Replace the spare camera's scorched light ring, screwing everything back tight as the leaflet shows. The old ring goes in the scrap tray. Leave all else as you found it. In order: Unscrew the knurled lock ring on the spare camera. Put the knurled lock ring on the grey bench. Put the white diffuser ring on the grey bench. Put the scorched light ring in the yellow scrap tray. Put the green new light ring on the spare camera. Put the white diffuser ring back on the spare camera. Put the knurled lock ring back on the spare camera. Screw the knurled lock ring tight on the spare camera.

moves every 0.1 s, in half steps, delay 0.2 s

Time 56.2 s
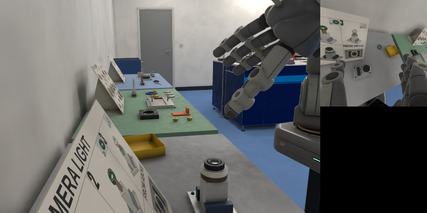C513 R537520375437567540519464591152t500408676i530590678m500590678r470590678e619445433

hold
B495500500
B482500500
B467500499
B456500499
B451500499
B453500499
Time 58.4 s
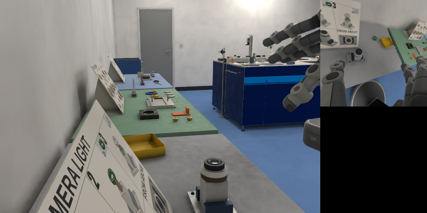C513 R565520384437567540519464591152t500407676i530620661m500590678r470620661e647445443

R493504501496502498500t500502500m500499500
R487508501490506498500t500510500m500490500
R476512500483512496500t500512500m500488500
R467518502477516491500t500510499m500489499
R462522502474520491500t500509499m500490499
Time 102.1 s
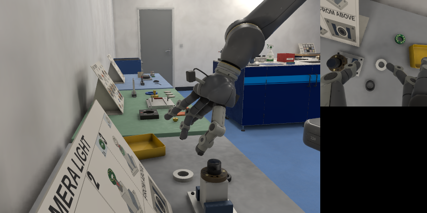C513 R524560408453588488468496595072t500451676i530624657m500546678r470623659e637446442

R529496408496504501500
R524514427497502500500
R514524458497502500500
R505524485
R502512496
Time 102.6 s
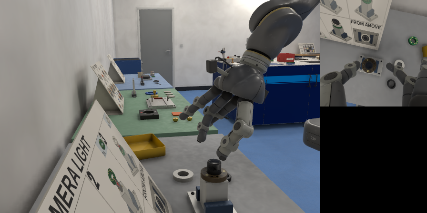C513 R531557386453587487473499596072t500451676i530624657m500546678r470623659e636446438

hold
hold
hold
R500508500
R500516500
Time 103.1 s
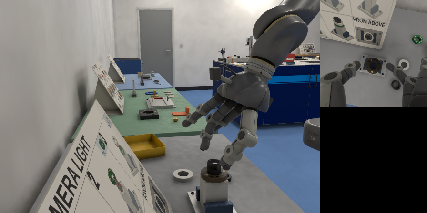C513 R532560385453587487473500596072t500451676i530624657m500546678r470623659e636446437

R500526500
R500534500
R500536500
R498532501
R501524502
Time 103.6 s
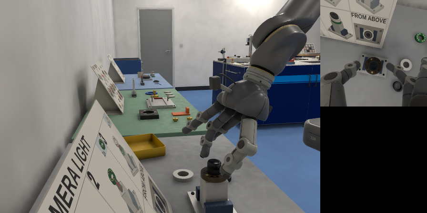C513 R532566385453587487473500596072t500451676i530624657m500546678r470623659e632447434

R500514500
R500506500
R500502500
hold
hold
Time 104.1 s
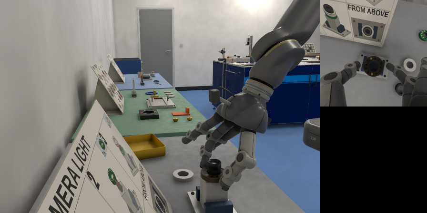C513 R532571385453587487473500596072t500451676i530624657m500546678r470623659e630448433

Rt500505500m500495500r500502498
hold
Rt500505500m500495500
Rt500505500m500495500
Rt500505500m500495500
Rt500505500m500495500
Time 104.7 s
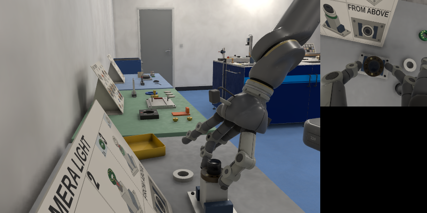C513 R532571385453587487473500596061t500456676i530624657m500541678r470622660e630448433

Rt500506500m500494500
Rt500501499m500498499
Rt500504499i500498501m500493498r500502498
Rt500508498i500494505m500487497r500498502
Rt500510498i500492506m500484497r500494505
Rt500510498i500492506r500492506
R500494500t500511498i500492506r500492506
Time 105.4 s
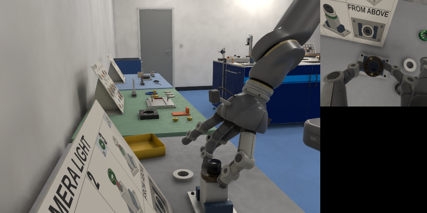C513 R532571385453587487473500596053t500460676i530620660m500536678r470620661e630448433

R500482500i500492505m500485496r500494504
R500470500i500492505
R501462502t500510498i500492505m500484496
R501460502i500492505r500503498
R500462500i500492504
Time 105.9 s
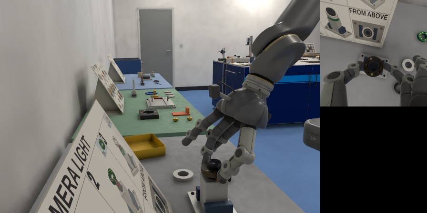C513 R532566385453587487473500596052t500461676i530608669m500536678r470605672e633447435

R494462511500502500500i500492504
R485462532500504497500i500493504r500503498
R475470556502506496500
R462484578502508496500
R455498592502510493500
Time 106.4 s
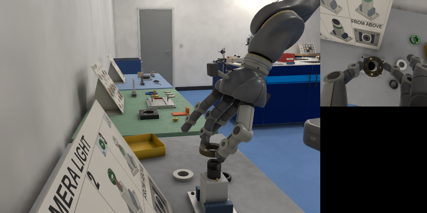C513 R530555390453588488475500597052t500460676i530596676m500536678r470605672e637446440

R454506596503512495500
R455510595502512496500
R457514593502510496500
R455516595503510495500
R455518595505510496500
